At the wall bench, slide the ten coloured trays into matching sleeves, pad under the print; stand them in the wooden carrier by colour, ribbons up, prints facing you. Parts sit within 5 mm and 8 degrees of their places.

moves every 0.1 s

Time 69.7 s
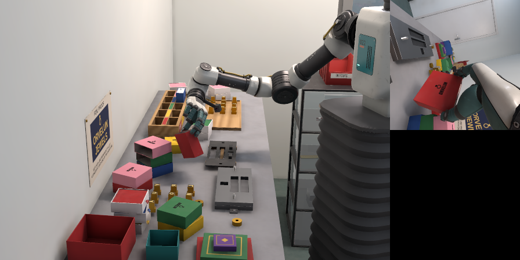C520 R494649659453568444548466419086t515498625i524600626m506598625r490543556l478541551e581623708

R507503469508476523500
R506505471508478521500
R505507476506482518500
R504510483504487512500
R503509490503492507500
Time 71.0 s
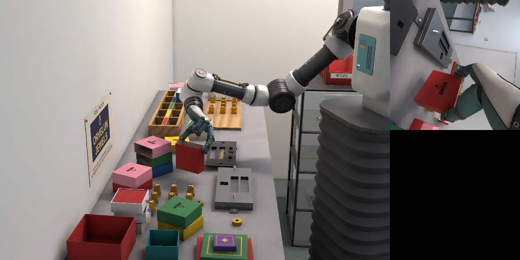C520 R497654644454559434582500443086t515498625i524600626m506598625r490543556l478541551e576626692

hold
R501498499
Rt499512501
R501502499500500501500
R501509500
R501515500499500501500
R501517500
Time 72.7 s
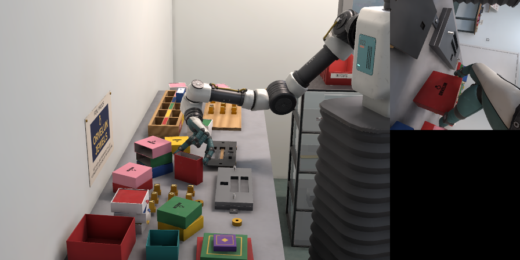C520 R496664645453558433582501443096t515488623i523604625m506606625r490541559l478540554e576627690

Rr500501504l501499504
Rr500500504l501499504
Rl501500504
Rr500500502l500500502
Rr500500502
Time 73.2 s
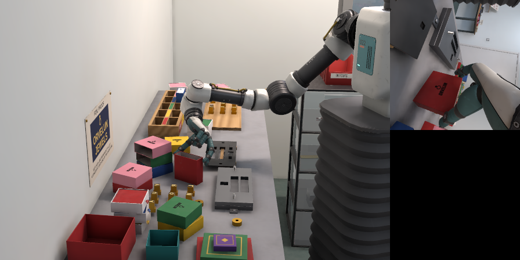C520 R497664645453558433582501443096t515488623i523606624m506606625r490541565l478539560e576627690

Rr500499501
Rr500499501
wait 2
R504491503
R507483507
R508476510
R506473508
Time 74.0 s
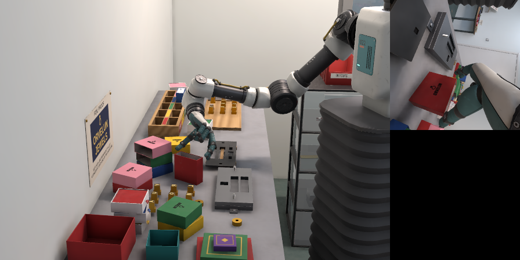C520 R498659647453558433582501443096t515488623i523606624m506606625r490540566l478539560e578627695

R500469505502504498500
R492467502504509496500
R480472500506517493500
R471481497509524490500
R466493496510529489500
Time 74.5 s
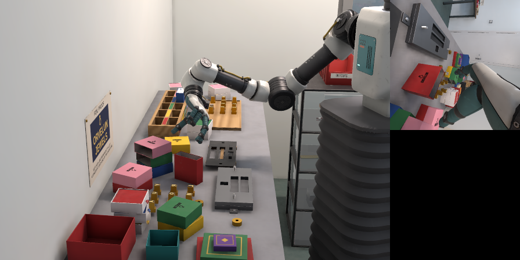C520 R491646649446568450567499426096t515488623i523606624m506606625r490540566l478539560e576625695

R464500495510531491500
R464505495509533492500
R464506493508534494500
R463506491506535496500
R463505488505534499500
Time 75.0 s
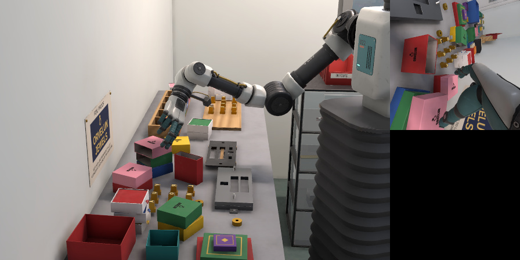C520 R471649648441580495515505401096t515488623i523606624m506606625r490540566l478539560e570624677

R462502482504534503500
R463498475503533507500
R467495468501529511500
R472495465499524513500
R482500471498515511500
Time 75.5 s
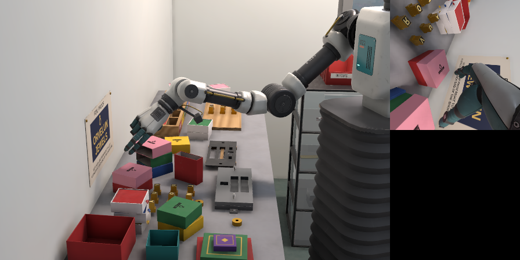C520 R452649637439574529462504408096t515488623i523606624m506606625r490540566l478539560e567618654

R490505480499508508500
R497506491
hold
hold
hold
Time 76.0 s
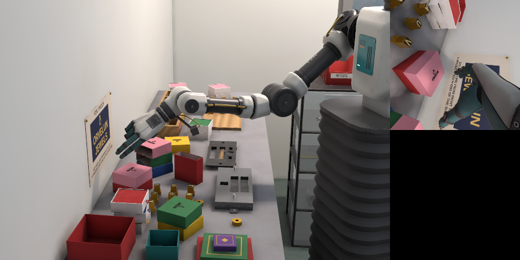C520 R449650632436570532455500411096t515488623i523606624m506606625r490540566l478539560e568617649

hold
B500500504
B499500516
B498500533
B498499549
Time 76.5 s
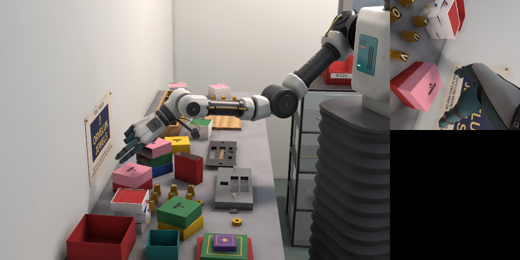C520 R450651620434570528461500408096t515488623i523606624m506606625r490540566l478539560e567617646

B498499561
B497499567
B497499567
B497499562
B498500551
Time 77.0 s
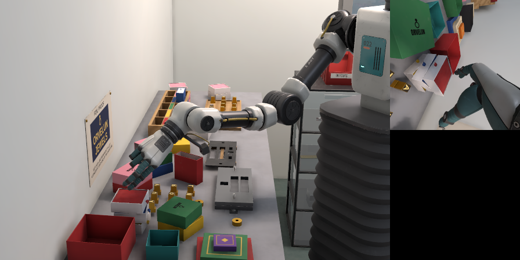C520 R459650576429570512484501401096t515488623i523606624m506606625r490540566l478539560e566617629

B499500537
B499500520
hold
hold
hold
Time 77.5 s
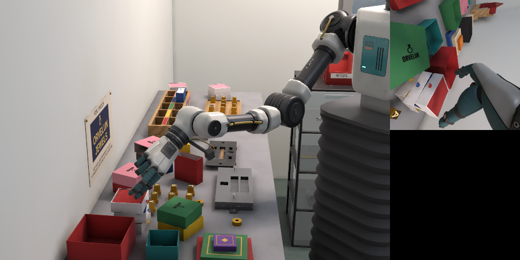C520 R462650567429570508489501401096t515488623i523606624m506606625r490540566l478539560e567617623

hold
hold
hold
R500506502500501500500
R498514504
R498519505500501501500
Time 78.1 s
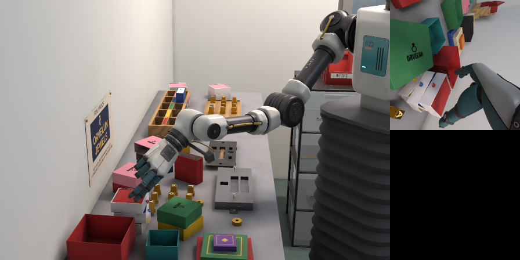C520 R462654567429570509488501401096t515488623i523606624m506606625r490540566l478539560e567617624

R499518502
R501518501
R501514500
R502507500
hold
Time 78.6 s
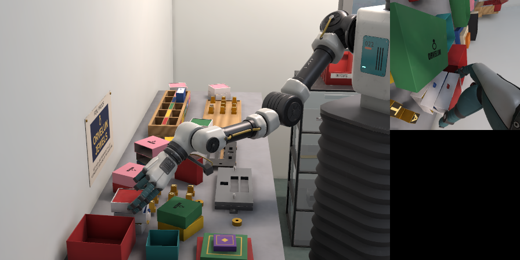C520 R461662568429569509487500401096t515488623i523606624m506606625r490540566l478539560e566616624

hold
Rt500505501i500492501m500494500
Rt500512501i500487501m500488500
Rt500508501i500493501m500488500
Rt500506500i500496500m500495500
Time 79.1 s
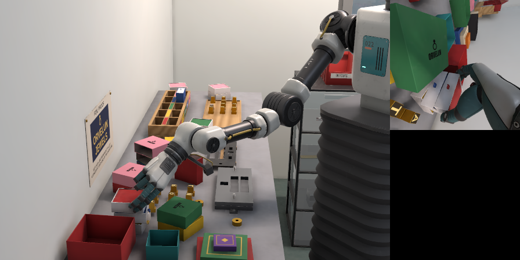C520 R461662568428569509487500401085t515496624i523596626m506596625r490540566l478539560e566617624

Rt500503501m500501500
Rt500509501i500495500m500498500r500500499l500501499
Rt500514502i500493501m500494500r500500497l501500497
Rt500516501i500492501m500493500l501501497
Ri500491501m500492500r500500497
Rr500500497l501501498
Rt501514501i499491501l500500498
Rr500500497l500500498
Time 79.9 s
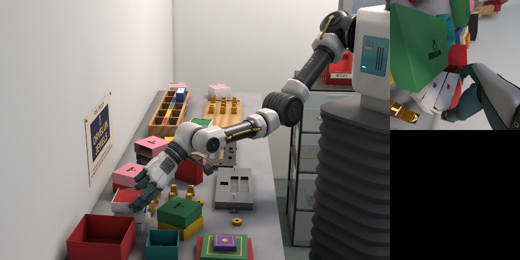C520 R461662568428569509488500401080t515499625i524594625m506595625r490540561l479540555e566616624

hold
Rr500501497l500501498
R501494500
R501486500
R501477500r499501498l500501498
R502472501499501500500
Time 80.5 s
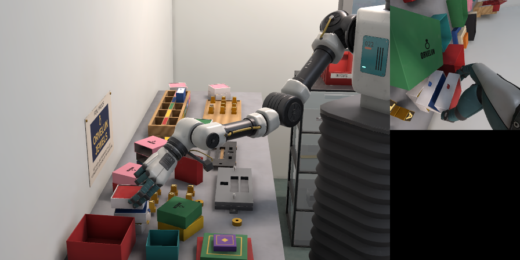C520 R461658568429569509488500401080t515499625i523594625m506595625r490541557l478541552e567617624

R502467502499502499500
R501464504499502498500r500502499
R500457510498505498500
R500451518495509496500
R501450529492514493500
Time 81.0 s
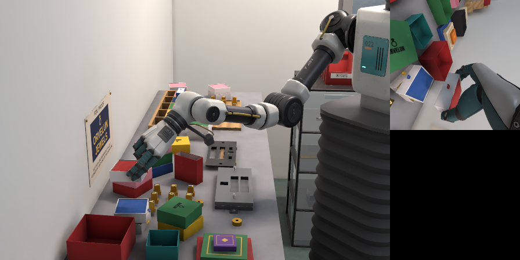C520 R461639572432572512480497402080t515499625i523594625m506595626r490543556l478542551e566617625

R501453541488519491500
R503464550485524490500
R505474555483526490500
R507483555482527491500
R508489555481528492500
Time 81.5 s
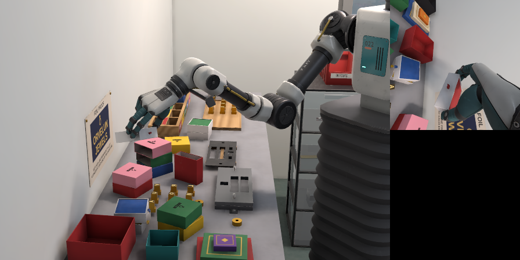C520 R463622598451586513441479422080t515499625i523594625m506595626r490543556l478542551e564622638

R510493554480528494500
R512495552479526495500
R514496549478525496500
R515496545478524498500
R516496541478523499500
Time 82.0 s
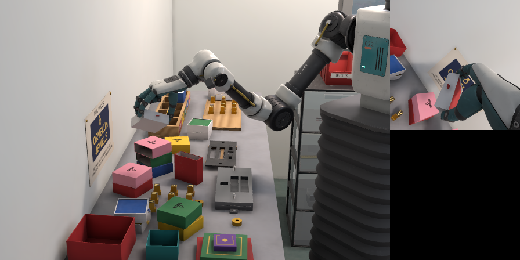C520 R469621624461592499413463468080t515499625i523594625m506595626r490543556l478542551e567631661

R517497536478521500500
R518497532478518501500
R518497527478516501500
R519498524478515502500
R519499520478514502500
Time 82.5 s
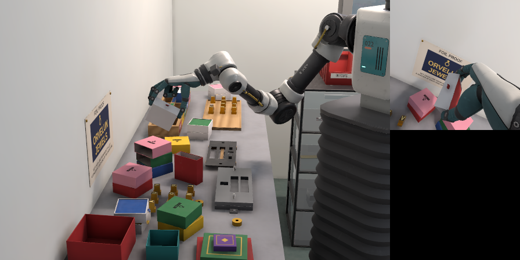C520 R478620639456586476410458513080t515499625i523594625m506595626r490543556l478542551e575633687

R520500516478511502500
R520501512478510502500
R521503510478509502500
R521505507479508501500
R522510505478506501500
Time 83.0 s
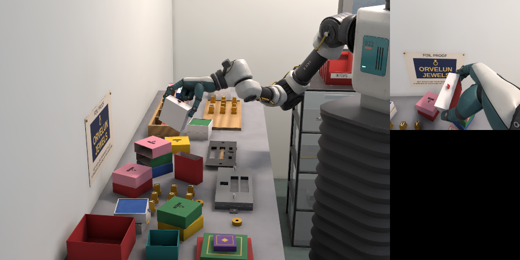C520 R488621645447571453417466544080t515499625i523594625m506595626r490543556l478542551e586628710

R524516503477506501500
R524526502477505501500
R522537500479504500500
R516540499484502499500
R509532498491501499500
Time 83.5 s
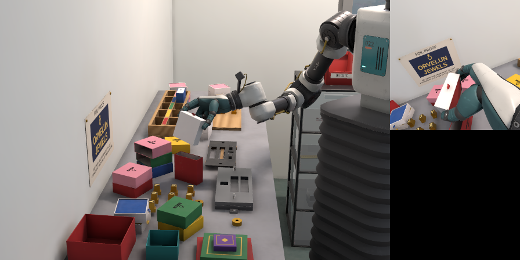C520 R499635646442550436421485559080t515499625i523594625m506595626r490543556l478542551e603629715

R503520498
R501509498
hold
hold
R500498499
hold
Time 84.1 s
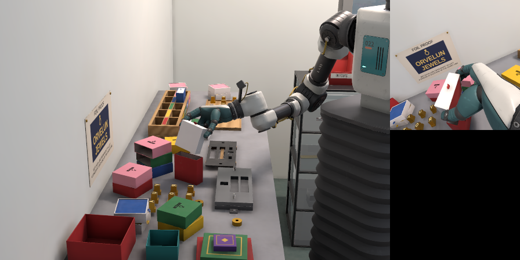C520 R499641646442548434421487560080t515499625i523594625m506595626r490543556l478542551e607632713

hold
R499498498
R498498498
hold
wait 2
R500500497499501500500
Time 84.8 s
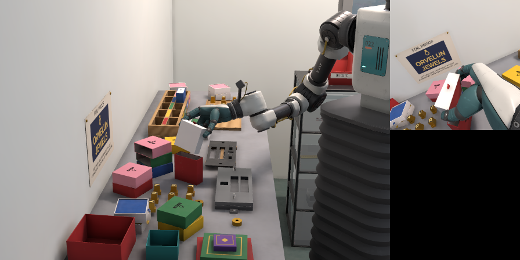C520 R499641645442548434421487560080t515499625i523594625m506595626r490543556l478542551e607632713

R500501496498502499500
R500504497
R500507498
R500508499
R500506499
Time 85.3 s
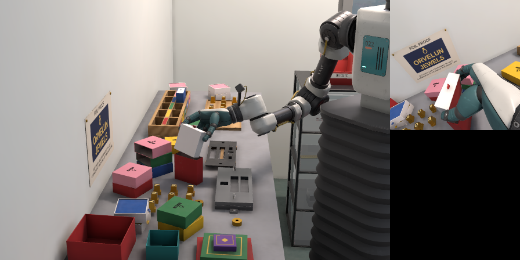C520 R499644645441547434422489562080t515499625i523594625m506595626r490543556l478542551e608634710

R501504499
R503502500
R505500501
R506499501
R504498500502500499500
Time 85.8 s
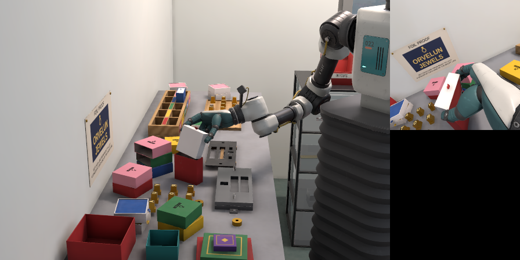C520 R501645646441548435422489562080t515499625i523594625m506595626r490543556l478542551e610634711

R502498498504500497500
R499497495506500494500
R498497494508500493500
R497498494509500492500
R496500494508500491500
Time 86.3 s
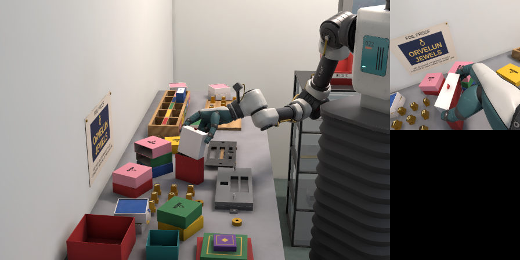C520 R500645644448562441421490560080t515499625i523594625m506595626r490543556l478542551e608636705

R496502494506500491500
R496505496504500492500
R494507497502500492500
R493508498500500492500
R493508498499500494500
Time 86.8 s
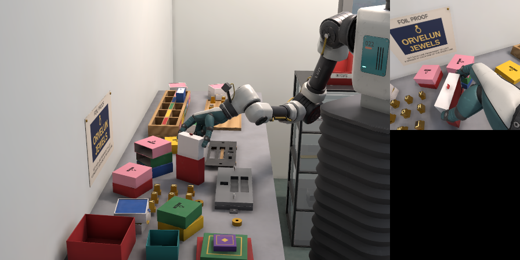C520 R497649643457571444420499560080t515499625i523594625m506595625r490543556l478542551e602639700

R494507498499500496500
R497504499
hold
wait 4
R501499499t499514501i500491501
hold
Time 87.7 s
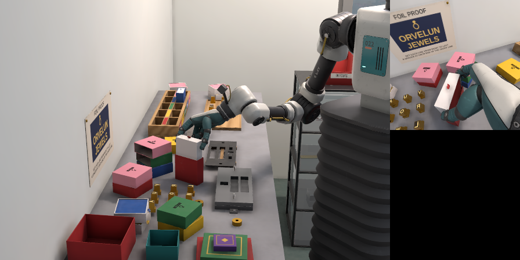C520 R496651643459571443420502560080t515499625i523594626m506595625r490543556l478542551e600638699

hold
hold
R500500499t501514501
R500504499
R501509499
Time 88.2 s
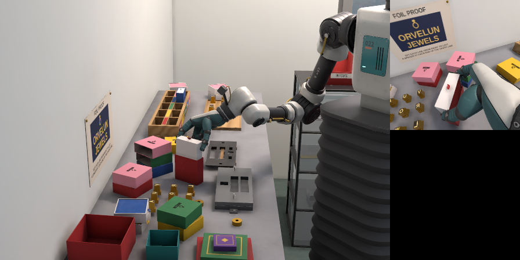C520 R496653643459571443420502560080t514499625i524594626m506595625r490543556l478542551e601639699

R501512499
R501512499t502510501i499494501m500495500
R501507499t501503500i500498500m500498500
Rt500499500i500501500m500501500
Rt499497500i500503500m500503500
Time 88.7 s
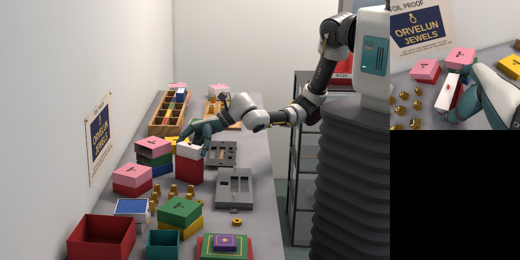C520 R496657643459571443420502560084t514497624i524595625m506596625r490543556l478542551e603640697

Rt499496500i500504500m500505500
Rt500491499i500510499m500511500r500498504l500498504
Rm500509500r500499503l500499503
Rt501495499r500498507l501498506
Rr500499504l501500503
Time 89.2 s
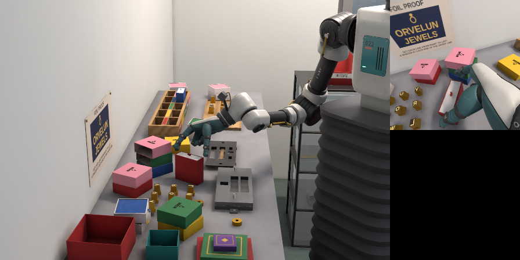C520 R496657643459571443420502560096t514488623i524605625m506606626r490541561l478540556e603640697

Rr500500504l500500503
Rr500500502l500500502
Rr500500502l500499503
Rr500500502l501500501
Rr500500502l501500501
Rr500499501
Rr500499501
R500494499
R500487499
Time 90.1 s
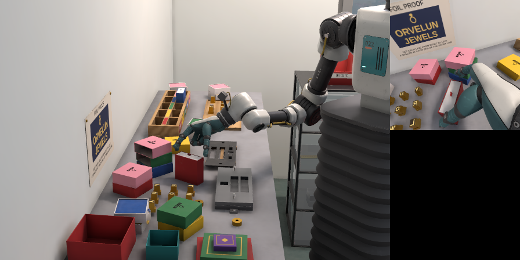C520 R496656643459571443420502560096t515487623i524605625m506607626r490540566l479539560e602640698

R500483499502497499500t500512502i500488501m500488500
R499484498506492498500
R498489496510487497500i500488500m500489500
R496495495515481496500t500508500i500491500m500489500
R496499494517476496500t500506500i500491500m500489500
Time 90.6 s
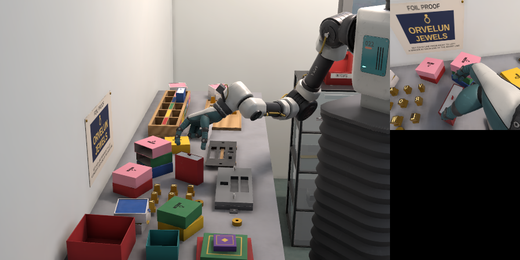C520 R496651642472580447411498545076t515501625i524590626m506592626r490540566l479539560e595636702

R497500494518474496500t500506500i500496500m500495500
R498500494518473497500t500507500i500497500m500496500
R498499495517472498500t501500500
R499498496516471499500t500500499
R499497497514471500500t500501500
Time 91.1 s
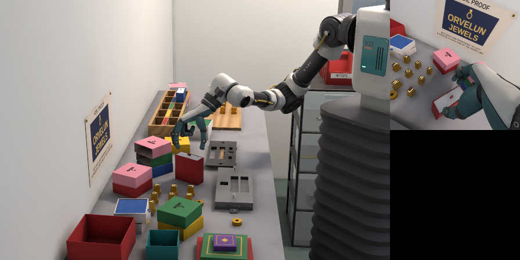C520 R495652640497595468400496496063t515506625i524584626m506584626r490540566l479539560e583630705

R499496497513471501500t500503500
R499496498513470502500t500501500m500498500
R500495498512469503500t500506500i500497500m500496499r500500498l500500499
R500494498510469504500t500500499i500500499m500499500r500500499l500499500
R500494499508470504500t500507499i500497499m500498499r500500499l500500499
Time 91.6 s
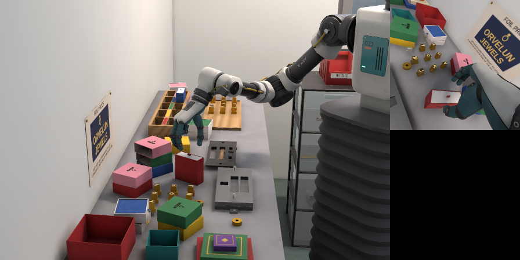C520 R495651640505599490416499445056t515511625i524582626m506581625r490540565l479539559e575624706

R499495500507473505500t500499500i500501500m500502500r500500501l500500501
R500497499506477505500m500502500
R500501499504484503500
R501502499502490502500
R501501499
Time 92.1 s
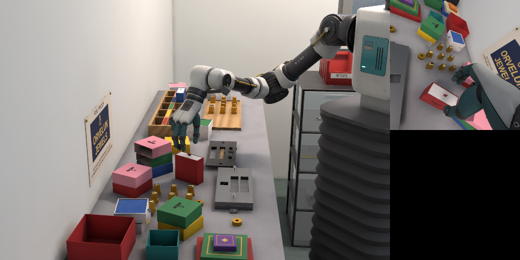C520 R494651641501600500441500419058t515510625i524583626m506583625r490540566l479539560e571621705

hold
hold
hold
R502506499500501500500t500503500i500499500m500499500
R502514500500502500500t500508500i500497500m500496500r500500499l500500498
R502519500t500502500i500499500m500499500r499500500l501500500
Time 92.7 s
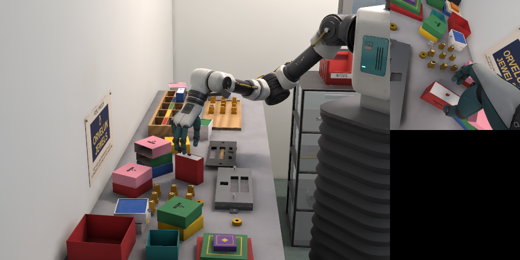C520 R495654641501600500440500420054t515513625i524582626m506582625r490540566l478539560e572623705

R501518500t500507499i500496499m500496499r500500499l500500499
R502516499t500498500i500499500m500499500r500500501l500500501
R502513499
R501508499
Rm500501500
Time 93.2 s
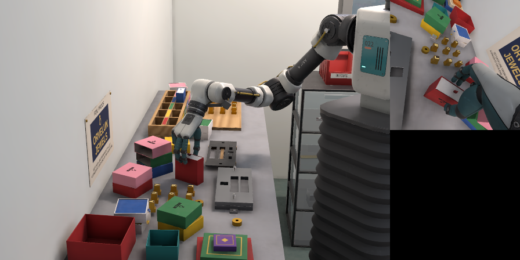C520 R495662641500600500440500420051t515514625i524580626m506580625r490540566l478539560e575627702

hold
Rt500506500i500494500m500494500
Rt500512500i500488500m500488500
Ri500489500
Rt500505499i500498499m500498499r500500499l501500499
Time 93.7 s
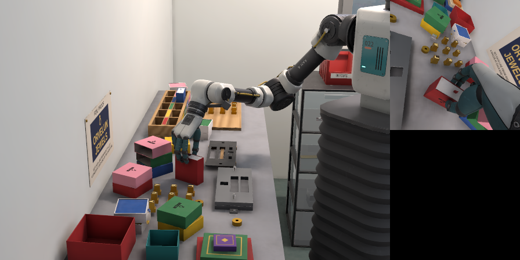C520 R495662641500600500440500420034t515522625i524571626m506571625r490540566l478539560e575627702

Rt501509498i499497499m500497499r500500497l501500498
Rt501514496i499494498m500495498l501500497
Rt501513497m500493498r500500497
Ri500492498m500493498r500500497l501500497
Rr500500497
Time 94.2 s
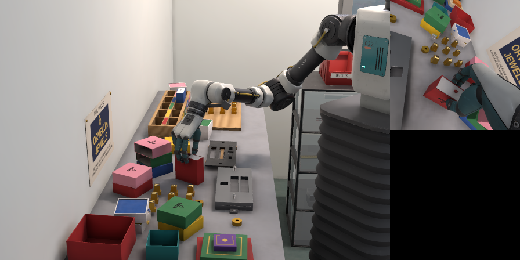C520 R495662641500600500440500420031t515525624i524571625m506571625r490540562l479539556e575627702

Ri499492499r500500497l500500498
Ri499493499r500500497l500500498
hold
R501493499r500501497l500501498
R501485499
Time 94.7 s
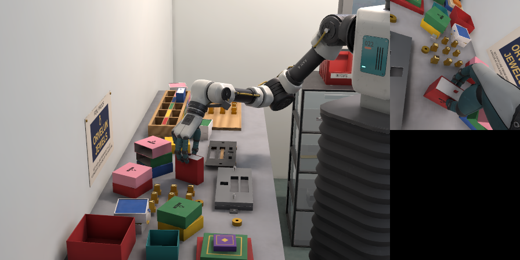C520 R495662641500600500440500420031t515524624i524570625m506571625r490540558l479540553e575627702

R500476500
R499470502500501500500r500501499l500501499
R496462504499503501500
R491453508499505502500
R483447514500508502500r499501499l500501499
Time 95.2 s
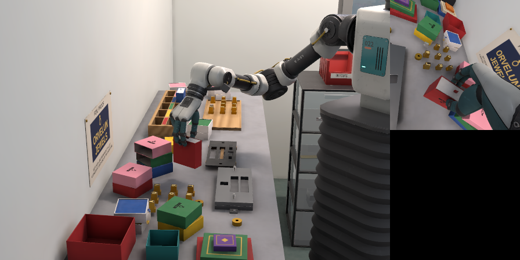C520 R493645643499600499437499422031t515524624i524570625m506571625r490541557l478541552e569617709

R475448520500512503500
R469453525499516504500
R464460529499519506500
R459468533499521506500
R456476536499522507500
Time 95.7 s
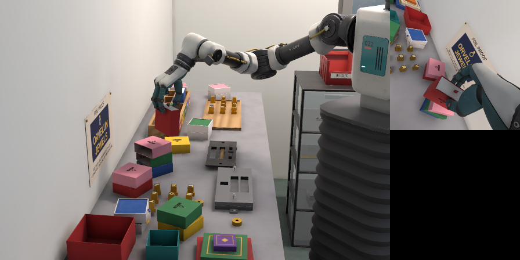C520 R475623657491600499418492444031t515524624i524570625m506571625r490542556l478542551e561602715

R456486536499522507500
R458497534499521507500
R468507526500517505500
R480515516500511503500
R492514507501505502500
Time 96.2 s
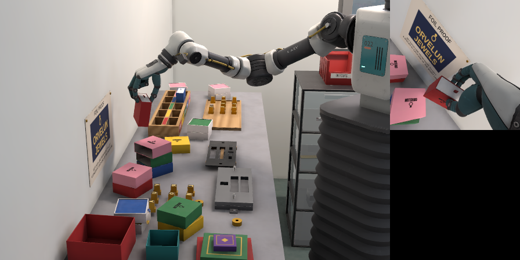C520 R456623672483598502405484473031t515524624i524570625m506571625r490542556l478542551e558607707

R498507502
hold
hold
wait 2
B500500499
B499497491
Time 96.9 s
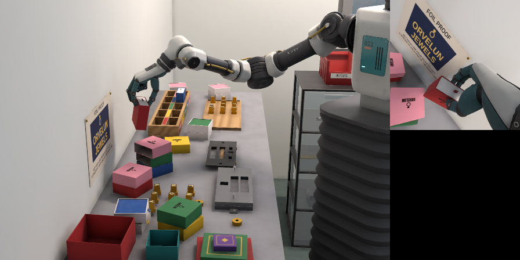C520 R455625673482598503405483474031t515524624i524570625m506571625r490542556l478542551e558608706

B497491475
B494485458
B492481444
B490478435
B490477433
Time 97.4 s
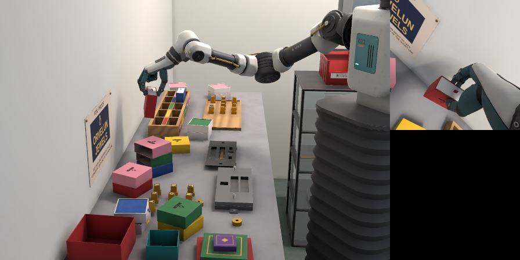C520 R462626712483598506402483490031t515524624i524570625m506571625r490542556l478542551e570608728

B490478435
B491481443
B493485455
B496491471
B499497488
